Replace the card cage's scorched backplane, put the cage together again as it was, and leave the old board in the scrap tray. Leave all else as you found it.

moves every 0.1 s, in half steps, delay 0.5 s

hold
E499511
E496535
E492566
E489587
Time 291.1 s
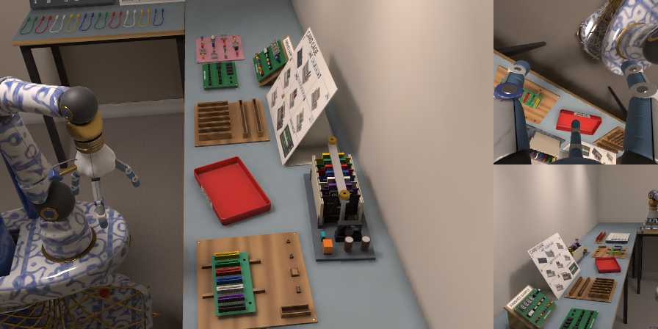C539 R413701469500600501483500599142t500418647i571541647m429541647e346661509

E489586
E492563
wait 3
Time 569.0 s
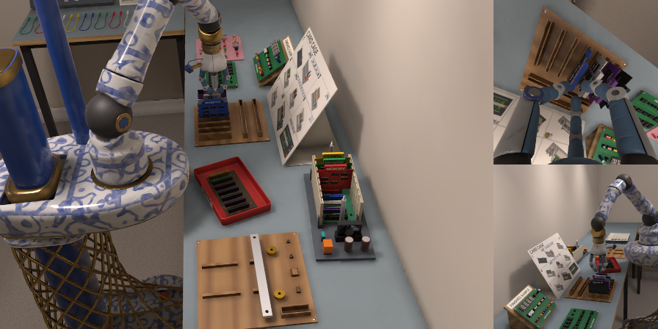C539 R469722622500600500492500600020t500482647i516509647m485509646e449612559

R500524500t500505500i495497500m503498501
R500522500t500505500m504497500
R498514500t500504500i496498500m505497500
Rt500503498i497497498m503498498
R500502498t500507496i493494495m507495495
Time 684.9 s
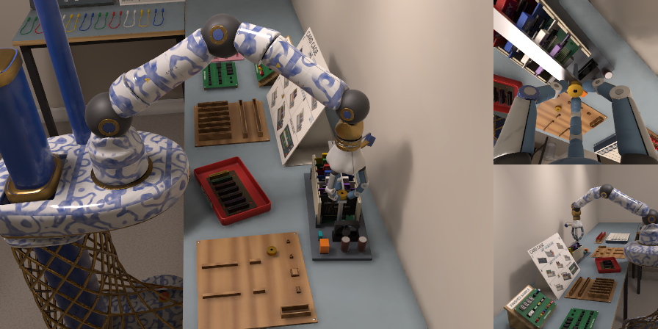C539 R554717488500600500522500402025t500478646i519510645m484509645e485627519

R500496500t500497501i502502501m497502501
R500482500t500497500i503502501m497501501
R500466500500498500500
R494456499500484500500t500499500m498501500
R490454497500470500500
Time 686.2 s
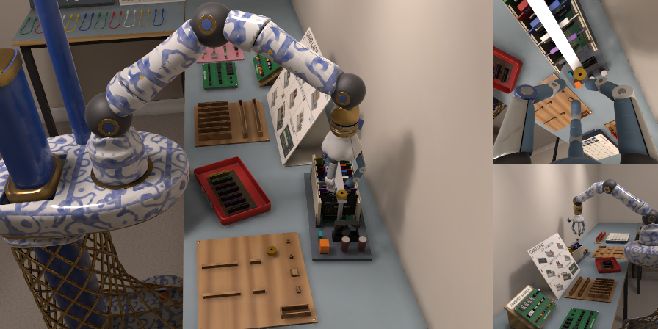C539 R550706486501600500552500414036t500474647i522513647m477513646e479618517

R467512489500462500500
R467514489500462500500
R467516487500462500500
R467518487500462502500
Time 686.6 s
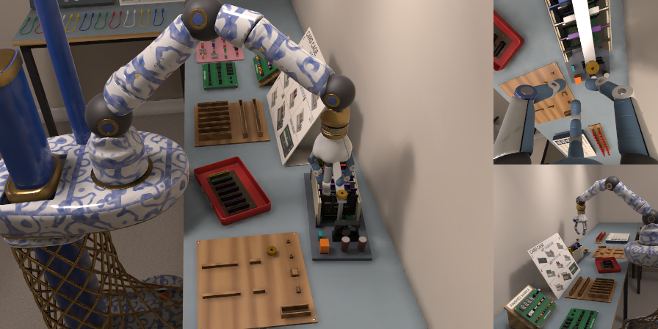C539 R543707484500600500574500432036t500474647i522513647m477513646e475613514

R465520487500462502500
R465520487500462500500
R467522487500460500500
R467524487500460500500
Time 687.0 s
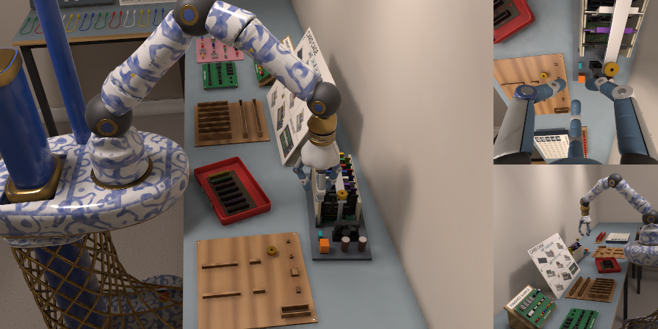C539 R536710481501600500589499455036t500474647i522513647m477513646e471610512

R467526487500462500500
R467526487500462500500e495496488
R467528487500462500500e497498488
R467530489500462502500
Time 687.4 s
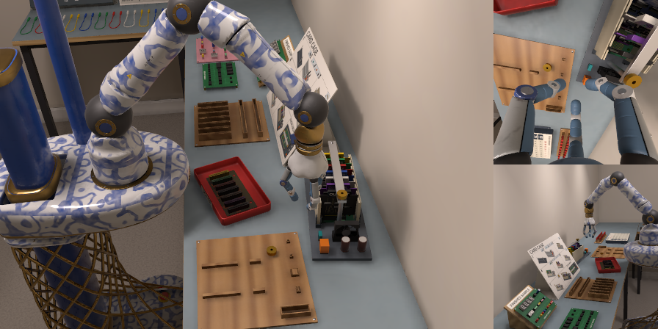C539 R529715479500600500598500482036t500474647i522513647m477513646e468607508

R467530489500462502500
R469532489500460500500
R471534489502460500500
R471534489500462500500
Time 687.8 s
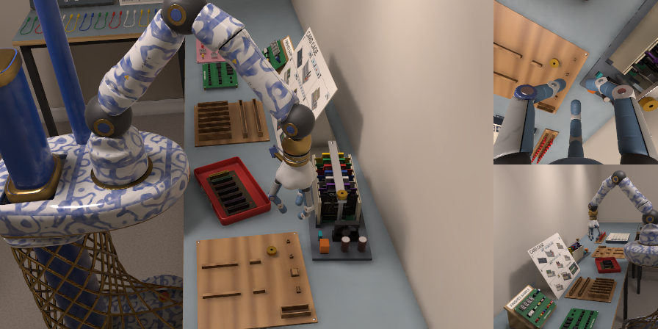C539 R522720476501600500599499510036t500474647i522513647m477513646e467606505

R473536490500462500500
R475540492500462500500
R481544492500462500500
R486546495500464500500
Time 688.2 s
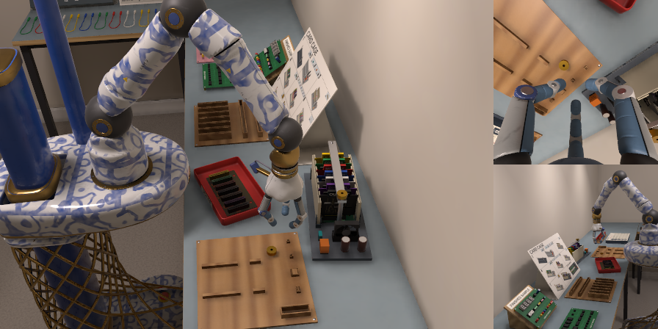C539 R516727474500600500592500538036t500474647i522513647m477513646e467606500

R492538497500478500500
R496530500500492500500
R500516500
hold
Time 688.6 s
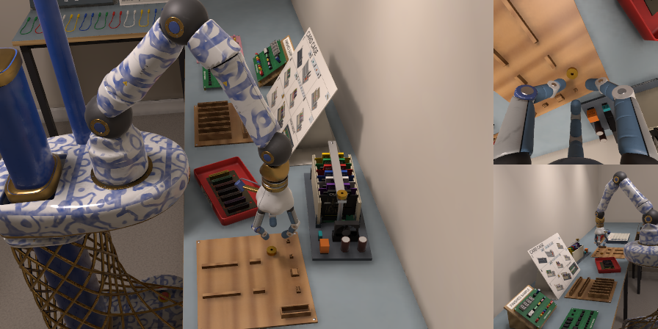C539 R511736472500600500578500562036t500474647i522513647m477513646e468609495

hold
hold
R500516498
R502532496t500503500i498499500m502499500
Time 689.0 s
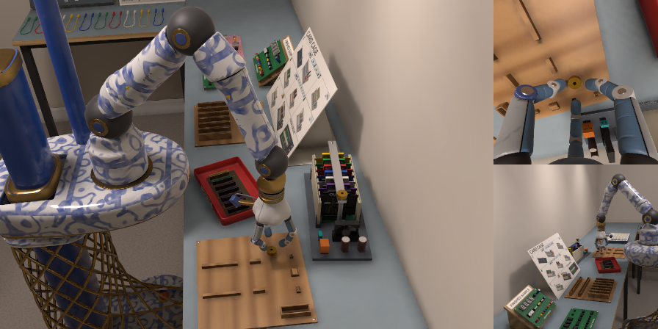C539 R510743471500600500572500570036t500474647i522513647m477513646e471612492

R502534496t500505500i496498500m504498500
R500524498t500505500i496498500
R498512500t500505500i496498500m504498500
Rt500504500i496498500m504498500
Rm504498500
